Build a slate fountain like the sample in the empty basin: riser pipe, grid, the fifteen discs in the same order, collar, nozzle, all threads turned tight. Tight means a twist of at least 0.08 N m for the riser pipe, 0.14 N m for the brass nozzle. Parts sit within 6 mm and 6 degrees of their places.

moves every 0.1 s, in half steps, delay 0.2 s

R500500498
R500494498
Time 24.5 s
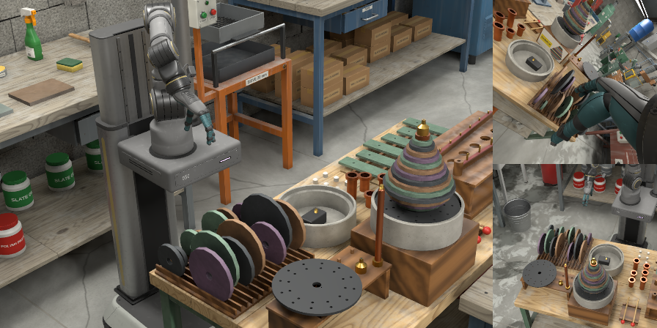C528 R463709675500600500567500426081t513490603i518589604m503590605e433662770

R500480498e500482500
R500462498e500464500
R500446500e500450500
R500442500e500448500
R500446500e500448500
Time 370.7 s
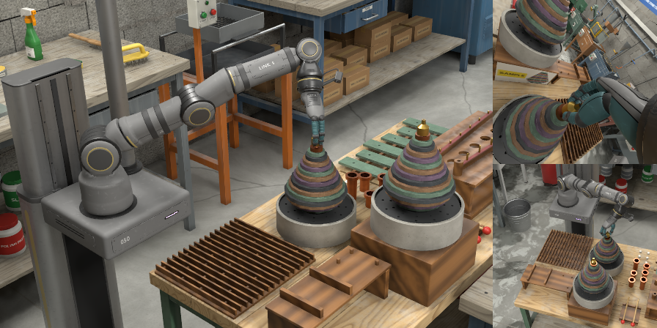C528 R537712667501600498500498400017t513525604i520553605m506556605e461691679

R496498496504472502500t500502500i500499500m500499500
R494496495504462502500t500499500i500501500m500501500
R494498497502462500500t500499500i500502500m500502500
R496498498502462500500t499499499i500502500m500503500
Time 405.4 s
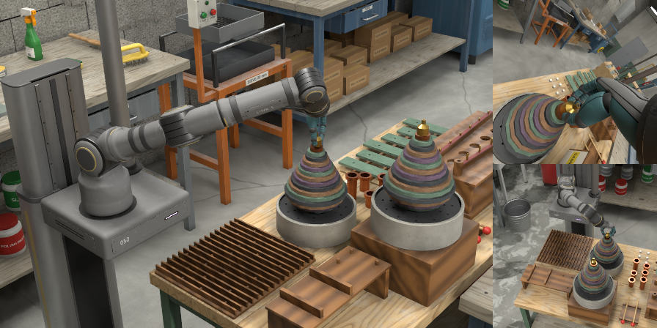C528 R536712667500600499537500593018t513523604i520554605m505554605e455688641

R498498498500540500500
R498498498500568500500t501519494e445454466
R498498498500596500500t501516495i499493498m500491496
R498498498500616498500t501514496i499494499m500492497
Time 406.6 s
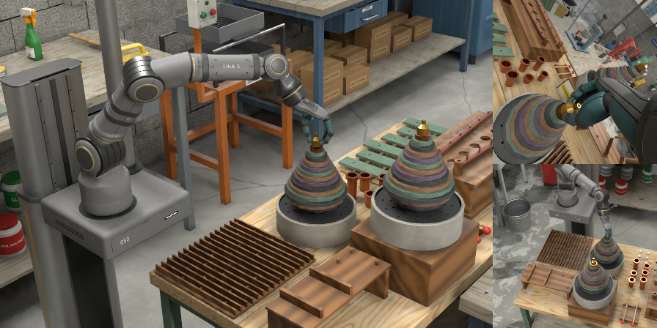C528 R536712667499600501592501462018t512524604i520553605m505554605e436662652

R498498498498620500500t502516495i499493498m499491496
R498498500498598500500t501514496i499495498m499493497
R498498500498572500500
R498498498500556500500t502516495m500492496
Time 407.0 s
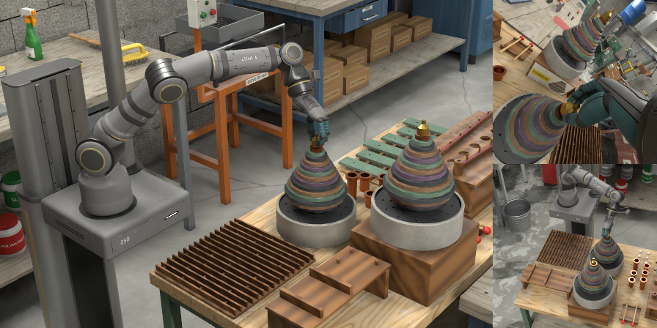C528 R536712667500600501541501409018t512523604i520553605m505554605e449670664

R496498498500540500500t502514496m500492497e549612567
R494500499500524500500t502516496m500491497e533588554
Rt503518495i499493498m500490496
Rt503519494i499492498m500489495
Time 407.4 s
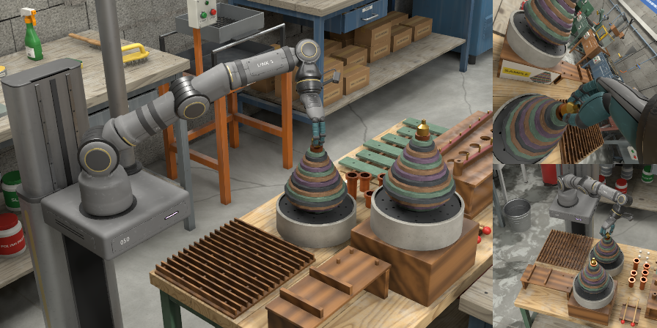C528 R537712667500600500503500400018t511523604i520553605m505554605e459687676

Rt501517495i499493498m500490496
Rt501519493i499491497m499489495
hold
R498498498t500514496i499494499m499492497
R500498496500490500500t500505499i499498500m500497499e484448464
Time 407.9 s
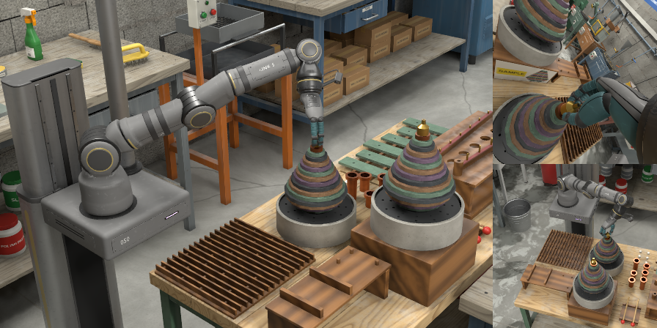C528 R536712667500600500499500400017t513524604i521554605m505554605e461693679

R498498498500478500500t500499500i500501500m501501500e470416445
R496498498502470500500t500499500i500502500m501501500
R496498498502470500500t500499500i500502500m501502500
R498498500502470500500t499498500i500503500m500503500
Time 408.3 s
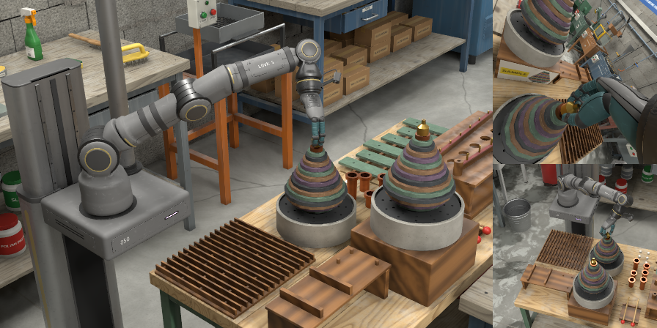C528 R536712667500600499506499400020t513522605i521555605m505555605e459686675

R498498500500470500500t499495500i500505500m500506500
R498498498500470500500t499495500i500505500
R498498498500470498500i499504500
R500498498502456500500t500499500
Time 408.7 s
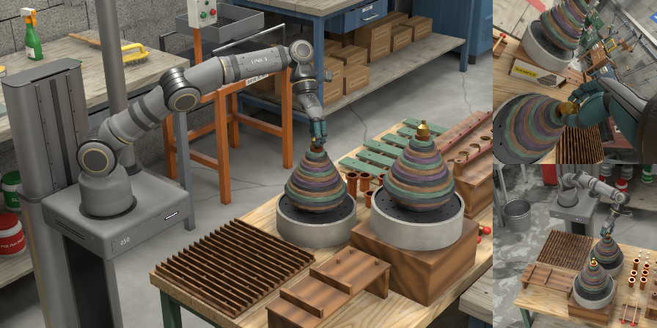C528 R536712667499600500524500403028t513519605i521559605m506559605e453676668

R500498498502424500500m500501500
R498498498502394500500
R496498498502376500500
R498498498500370500500
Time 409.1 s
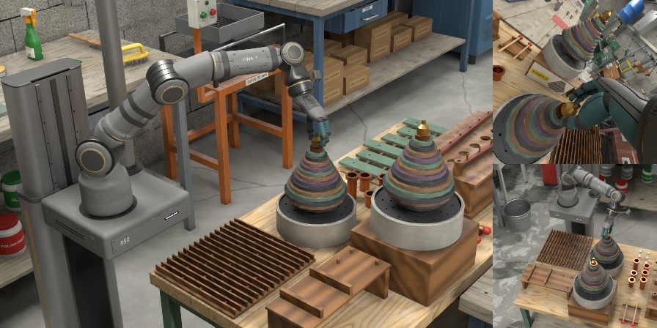C528 R536712667499600500555500417033t512517605i520562605m506562605e447669663

R500500498500368500500
R500498498502368498500e479516407
R500496496502368498500
R503492494504368498500
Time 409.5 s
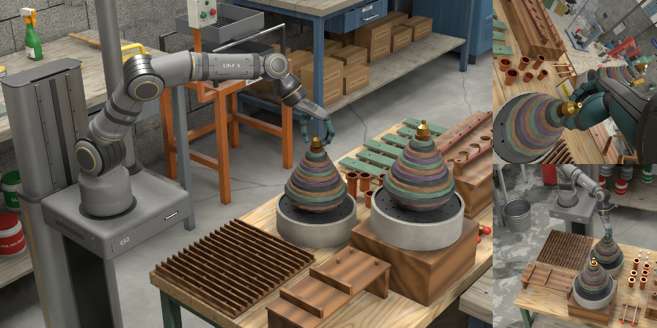C528 R536713667498600499598502480033t513517605i520562605m506562605e435661652

R503492494504368498500
R503496494504372498500
R502500496504384498500
R500502496502398500500
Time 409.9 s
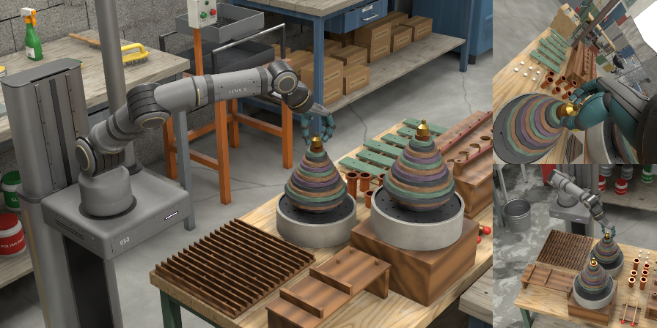C528 R536712667499600499583502556033t513517605i520562605m506562605e439672635

R500502498500412500500
R498502498500434500500
R496502500500458500500e558548619
R494502501
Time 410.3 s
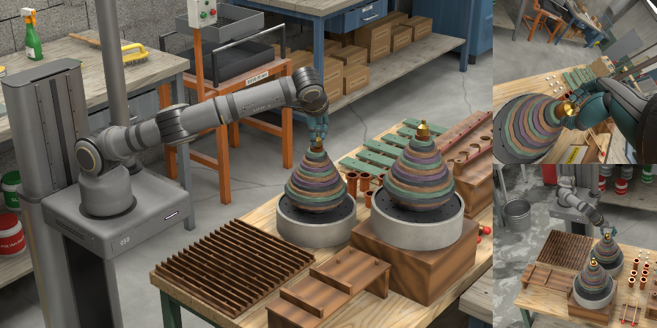C528 R537712667500600500537500593033t513517605i520562605m506562605e454687640

R494498501
hold
hold
hold
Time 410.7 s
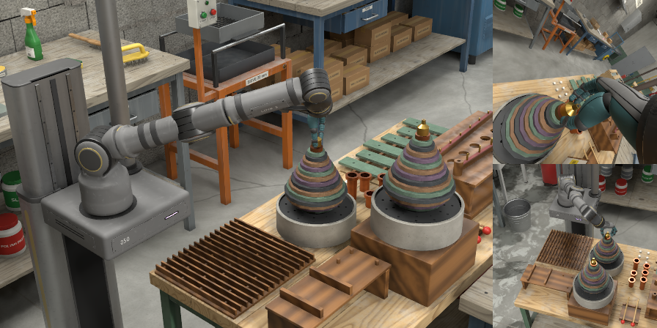C528 R536712667500600500524500597033t513517605i520562605m506562605e461692655

Rt500505500i500496500m500496500e503504508
Rt500506500i500495500m500495500
Ri500495500
Rt500505500i500495500m500495500
Rt500500499i500495500m500495500
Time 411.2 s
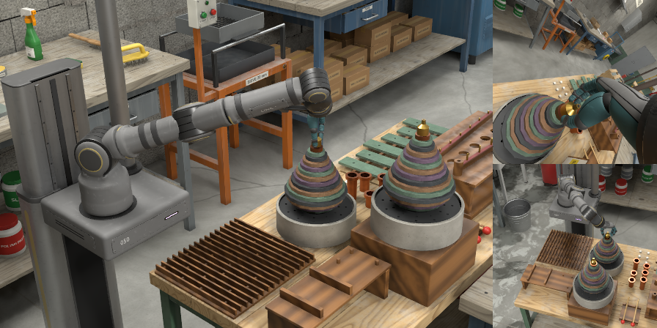C528 R536712667500600500524500597027t513520605i520559605m506559605e462693656

Rt500499500i500495500m500495500
Rt500506498i500498499m500499499
Rt501515496i499496498m500497498
Rt502522493i499493497m499493497
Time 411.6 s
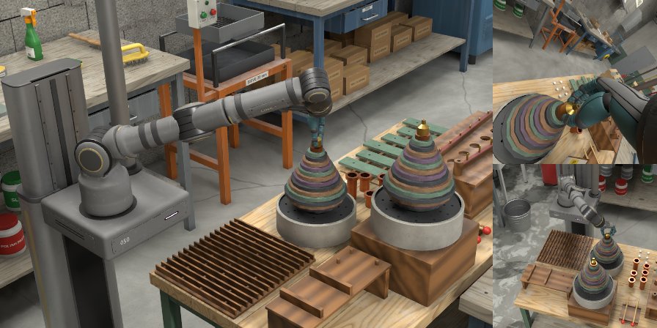C528 R536712667500600500524500597022t513520605i520555606m506555605e462693657

Rt502521493i499491497
R500496498500502500500m499491497e494492483
R502496498500510500500t502519494m500492497e473472435
R498496498500518500500
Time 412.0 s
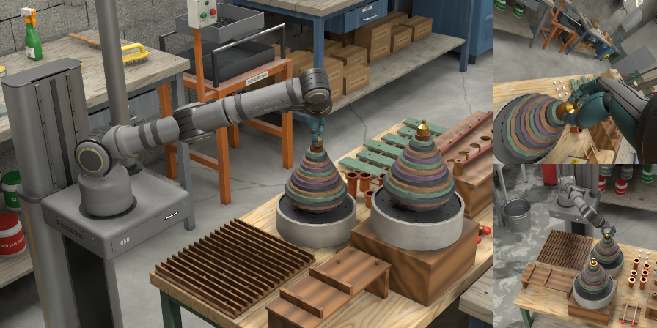C528 R536712667500600500525500597018t513524604i520555605m505555605e462693657

R496496500500524498500i498490497m500494497
R496498500500526498500
R496498500500526500500
R498498500500526500500
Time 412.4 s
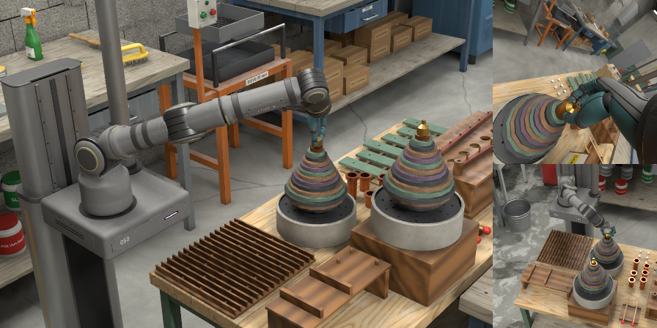C528 R537712667500600499533501594017t513524604i521555605m505554605e456688644

R498496500500526500500
R498496500500526500500
R498496500500528500500
R498496498500550500500
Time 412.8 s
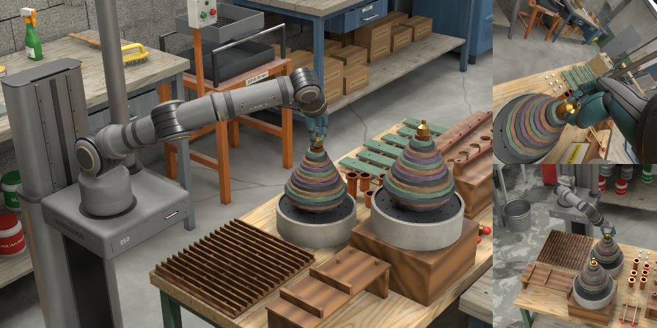C528 R536713667500600499547501588017t512524604i521554605m505554604e451683638

R498496500500582498500
R498498500500608498500
R498498500500620498500
R498500498500624500500
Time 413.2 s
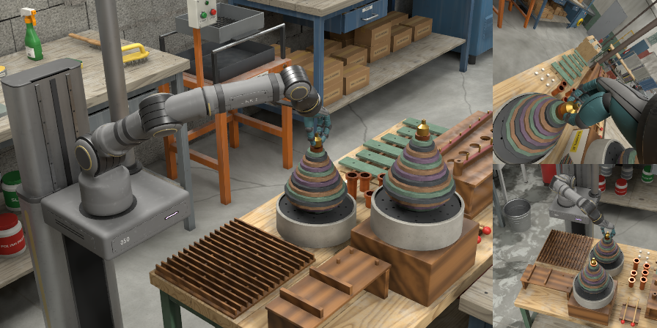C528 R536712667499600499571501571017t512524604i521554605m505554604e443676635

R498498498500624500500
R498498498500624498500e493466592
R500496498500624498500t505519494i497490497
R500496498498626498500
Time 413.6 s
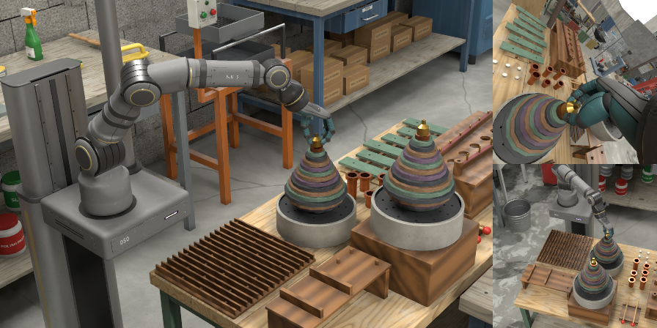C528 R536713667498600500600502506017t511525604i521554605m505554604e434661648

R500496496498626500500
R500498498498626500500
R500498496498626500500
R500498498496608500500
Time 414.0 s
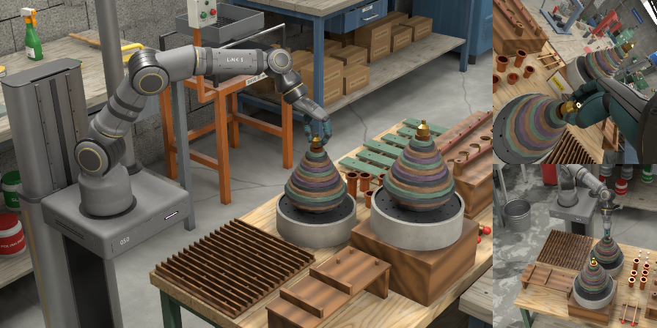C528 R536713667499600501577501436017t512524604i520555605m505554604e439662660

R498498498496582502500
R498496498498560502500
R498498498500548500500
R496498498500532500500
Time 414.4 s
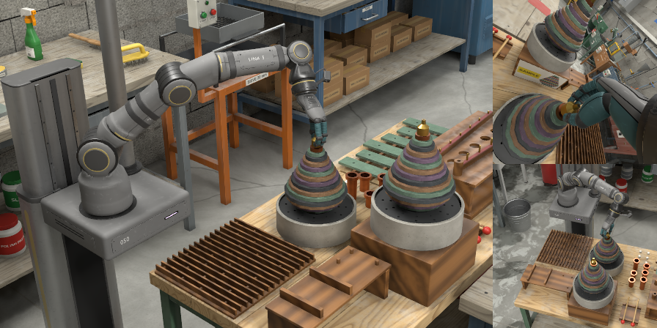C528 R536713667500600501522501402018t511524604i519554605m505554604e453675671

hold
Rt507520493
hold
hold
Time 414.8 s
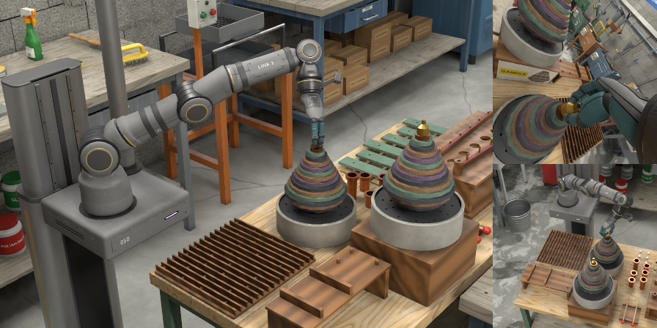C528 R537713667500600501500501400018t511524604i519554605m505554604e460689677

R498498496500488502500t505516495i499492497m500495498
R498498496500476502500t501506498i500497499m500498499
R496498498500466500500t500499500i500501500m500501500
R496498498500464500500t499499500
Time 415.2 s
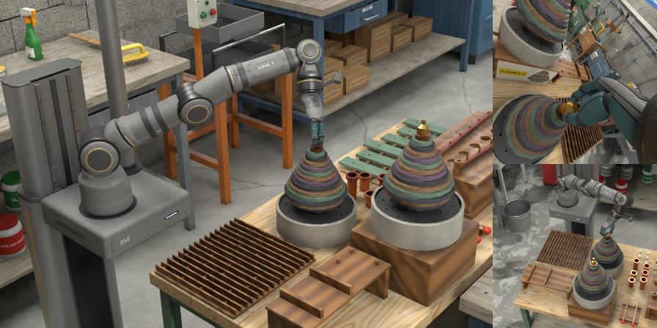C528 R536713667500600500501500400018t512524604i519554605m505554604e460688677

R496498498500462500500t499499500i500502500m500502500
R498498498500462500500t499499500i500502500m500503500e469456471
R498498500500460500500t500495500i500505500m500506500
R498498498500438500500t500494499i500505500
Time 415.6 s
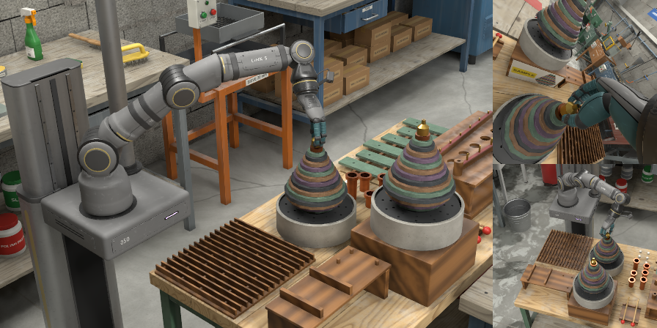C528 R536713667500600500522500402022t512521605i519556605m504555604e452675671

R498498500500406500500t501495500m501504501
R498498498500382500500t501499500
R496498500500372500500
R498498500500370500500m500501500e445472432
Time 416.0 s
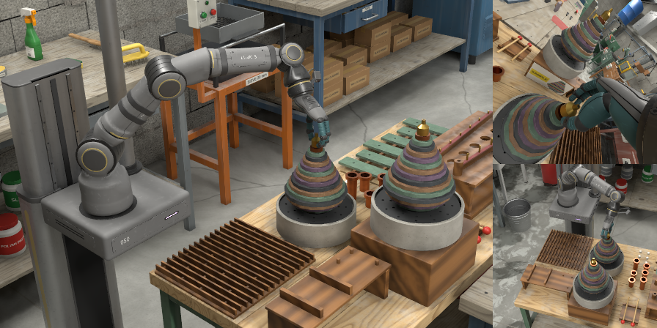C528 R536713667500600500555500417033t512516604i519561605m505561605e444666664

R498498498500368500500
R500498496500368498500
R500496496502368498500
R502494496502368498500
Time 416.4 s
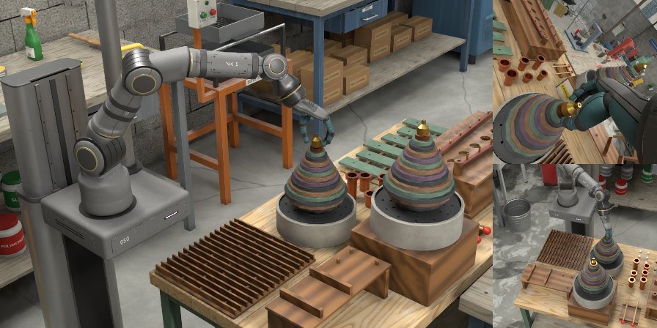C528 R536713667499600499598501480033t512516604i519562605m505562605e434659653

R503494494504368498500
R501496494504376498500
R501498494504386500500
R500500496502400500500
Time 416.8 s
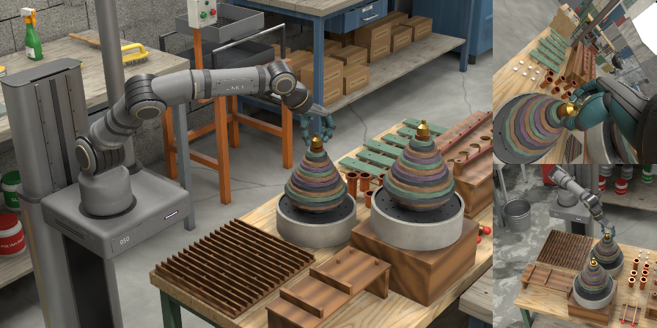C528 R536712667500600498583501556033t512516604i519562605m505562605e439670637

R500502498500422500500
R496504500500444500500e575570608
R492504499500468502500e549552594
Re526530559
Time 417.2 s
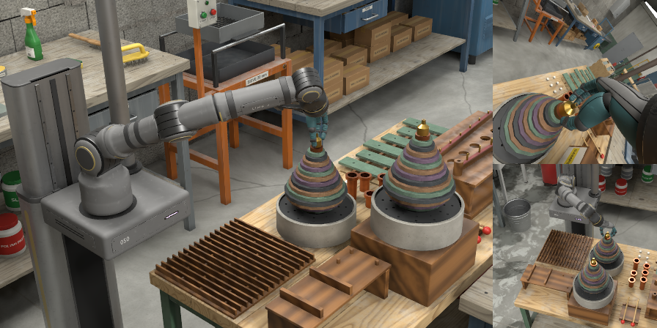C528 R537712666501600500535499594033t512516604i519562605m505562605e455686643

hold
hold
R498498500
R498498500
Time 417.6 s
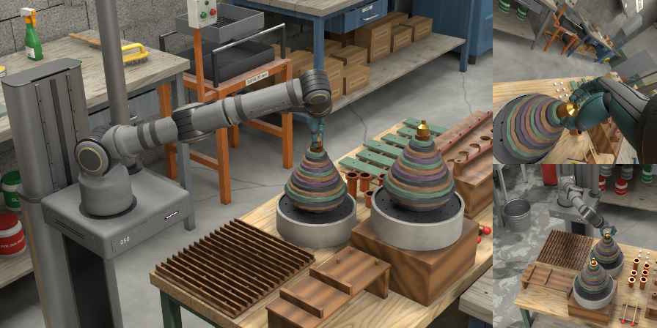C528 R536712667501600501521499598033t512516604i519562605m505562605e461692654

hold
hold
Rt500503500i500498500m500497500
Rt500505500i500496500m500495500
Rt500505500m500495500
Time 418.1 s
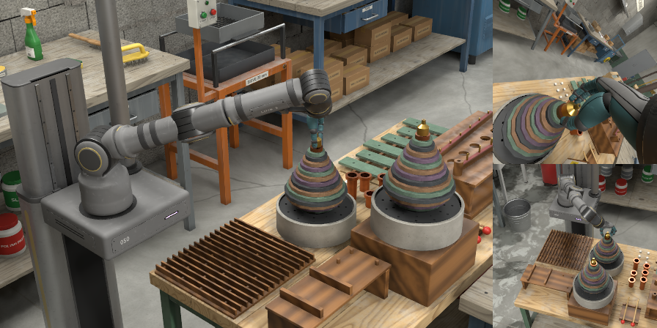C528 R536712667500600500521500598033t512516604i519562605m505562605e461692654

Rt500504500i501496500m500495500
Rt500504500i501496500m500495500
Rt500504500i500496500m500495500
Rt500499500i500496500m500500499
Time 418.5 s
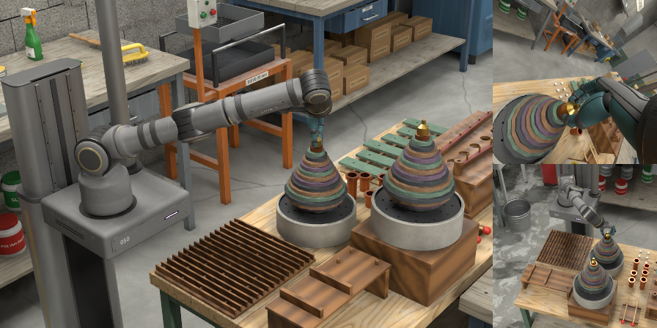C528 R536712667500600500522500598023t513521604i520557605m505557605e461692654

Rm500501499
Rt501508498m500495498
Rt501516496i499494498m500491498
Rm500491498e497498492
R500498496500510498500i498493498
R500498498500520498500
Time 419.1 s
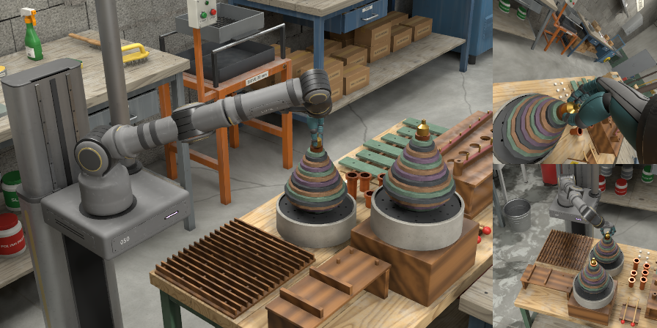C528 R536712667500600500522500598018t513524604i520554605m505555605e461692654

R496498498500528500500t500515496m499492497
R498500498500532500500t500517495i499492497m499490496
R498498498500532500500t501518494i499491497m499489495
R498498498500532500500t501519493
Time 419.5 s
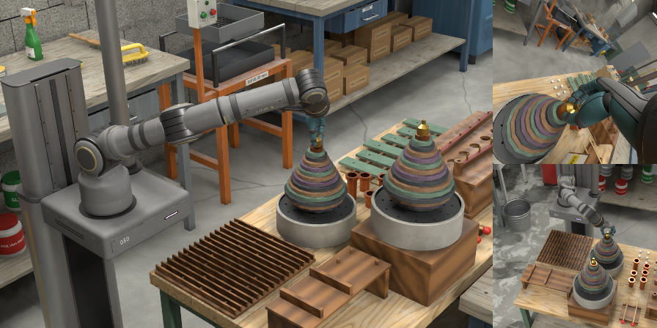C528 R536712667501600500533500595018t513524604i520554605m505555606e456688643

R498498496502532500500
R498498496502540500500
R500498496500568500500
R500498498500598500500
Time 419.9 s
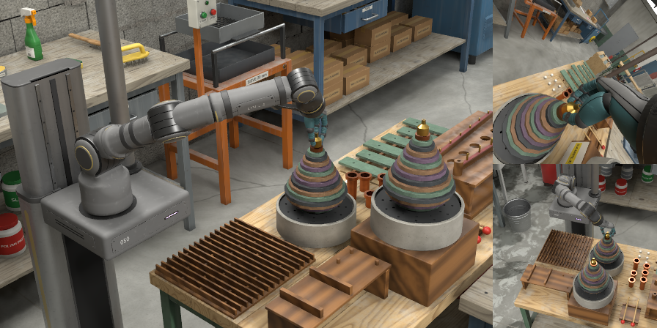C528 R536713667500600500550500586017t513524604i520553605m504555605e450683637

R498498498500618500500e425406528
R498500496500624500500
R498500496500624500500
R498498496500626500500
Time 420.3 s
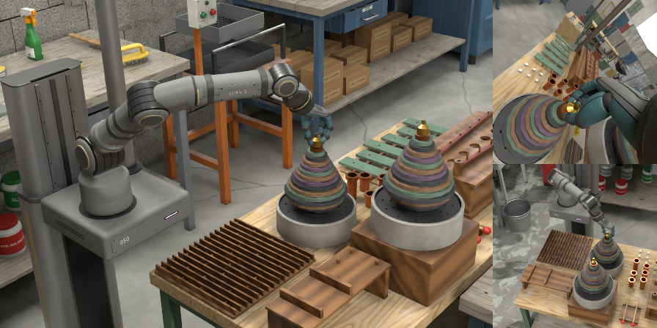C528 R536713667500600499589501545017t513524604i520553605m504554605e439671636

R499498494500626498500
R499498494498626498500
R499498494498626500500
R499498494498628500500e570544558
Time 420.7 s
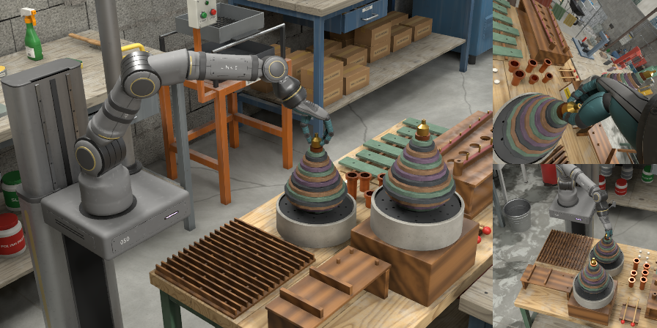C528 R536713667499600501596501472017t513525604i520554605m504555605e434660652

R499498494498628500500
R499498494498622500500
R496498496498600500500t501517495i498494498m500490496
R496498496498576502500t504520494i498494498m500489496
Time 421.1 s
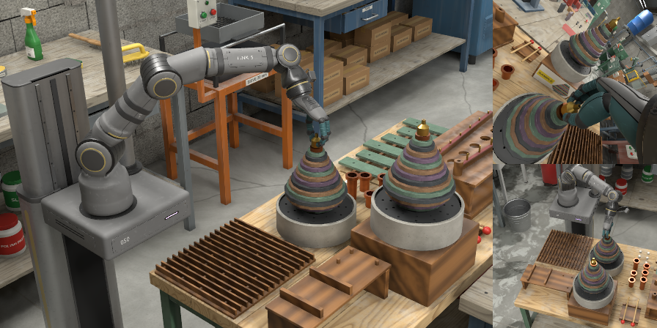C528 R537713667500600501551501414017t511524604i520552605m505554605e444665663

R494498495498558502500
R492498497500542502500t507521493e558622564
R496498498500494500500t509521493e494490495
hold
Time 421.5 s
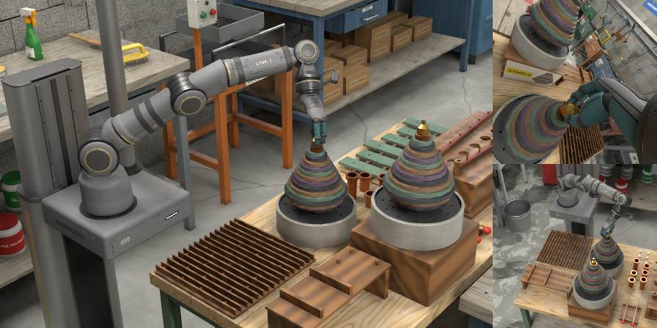C528 R537713667500600500507500400017t507523604i520551604m505554605e457681673

hold
hold
R498498498
Rt507517495i499496499m499491496
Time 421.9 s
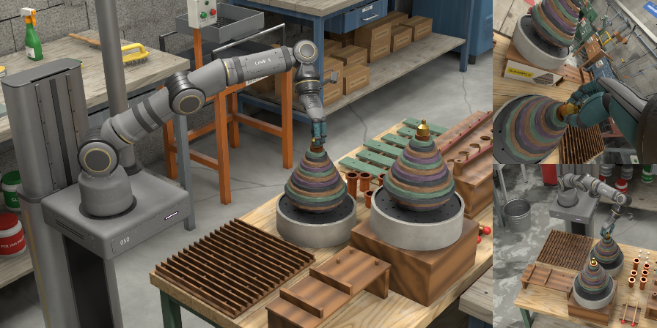C528 R537713667500600500513500401017t509523604i520552604m505554605e456680673

Rt503507499i500498500m500496499
Rt500499500i500501500m500501500
Rt500499500
Rt500499500i500502500m500502500
Rt500499500i500502500m500502500
Rt501496500i500506500m500505500
Rt503493499i500509500m500507499
Rt503495500m500506500
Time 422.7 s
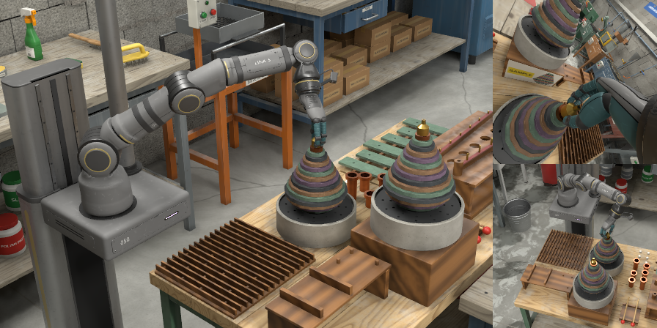C528 R537713666500600500513500401023t509520604i520554605m505556606e456680672

hold
Rt502500500
hold
Rt501501500
